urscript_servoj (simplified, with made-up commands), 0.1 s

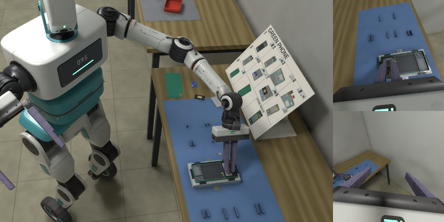R joints 7 85 57 134 -92 95 53, 384 -387 424, 87 -4 -48, -15 -97 -19, 128. L joints 79 23 -81 47 -84 54 -28, 721 139 45, 40 -41 -82, -72 -70 0, 12. Torso joints 372. Base. Camera 814 -580 1102, -32 57 -75, 82 57 9
right: servoj([0.1167, 1.4849, 1.0005, 2.3312, -1.6008, 1.6665, 0.9265])
right: rq_move(0)
left: servoj([1.3742, 0.4061, -1.4206, 0.8160, -1.4706, 0.9478, -0.4940])
left: rq_move(231)
set_torso([0.372])
set_base([0.000, 0.000, 0.0000])

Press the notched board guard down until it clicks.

right: servoj([0.1171, 1.4918, 1.0001, 2.3265, -1.5980, 1.6644, 0.9275])
left: servoj([1.3832, 0.4026, -1.4258, 0.8160, -1.4751, 0.9660, -0.4824])
set_torso([0.371])
set_base([0.000, 0.000, 0.0002])
